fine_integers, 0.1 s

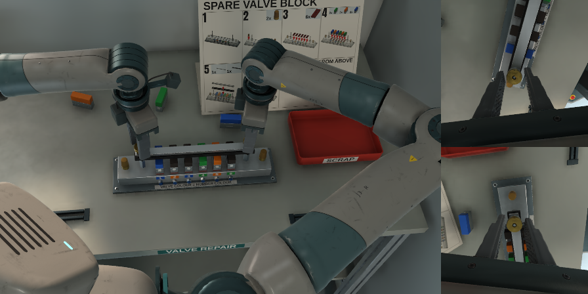R 515 -369 923, 0 1 -100, -96 27 0, 35. L 517 -118 924, 0 0 -100, -92 -39 0, 36. Base. Camera -112 -177 1854, 55 -11 -83, -11 -99 5
51530,-36858,92329,-18930,24998,47,3544,51698,-11786,92428,26208,-17310,-15,3622,0,0,0

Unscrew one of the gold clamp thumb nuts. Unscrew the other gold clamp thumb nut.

51510,-36825,92315,-24648,19387,-41,2008,51735,-11808,92430,29769,-10028,-35,1838,9,5,3
